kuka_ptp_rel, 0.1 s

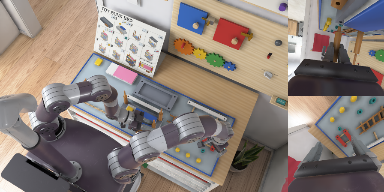R joints 44 34 22 89 0 35 -14, 366 -485 869, 0 0 -100, 50 87 0, 94. L joints -40 35 56 89 -35 -65 0, 331 -187 827, 24 -87 -43, 96 26 -1, 19. Torso joints 679. Base. Camera -105 -379 2188, 38 21 -90, 47 -88 -1

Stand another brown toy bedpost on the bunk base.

L: PTP_REL {A1 0.22, A2 1.23, A3 0.19, A4 -1.10, A5 -0.38, A6 -0.56, A7 -0.81}
L: GRIP(8.7)
